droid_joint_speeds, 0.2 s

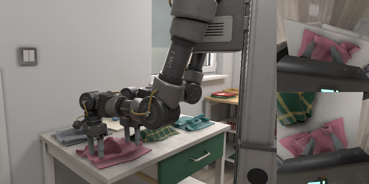R joints 10 -5 -49 86 54 -101 -67, 366 -24 33, -8 4 -100, -89 46 9, 54. L joints 13 -2 -23 82 13 -100 -108, 458 138 33, -8 4 -100, 89 -45 -9, 54. Torso joints 901. Base. Camera 14 900 410, 33 -93 -15, -94 -33 0

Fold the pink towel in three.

[-0.06, -0.07, 0.12, -0.11, -0.04, 0.14, -0.08, 0.51, 0.00, -0.02, 0.03, -0.11, -0.02, 0.11, -0.01, 0.51, 0.000, 0.000, 0.000, 0.00]
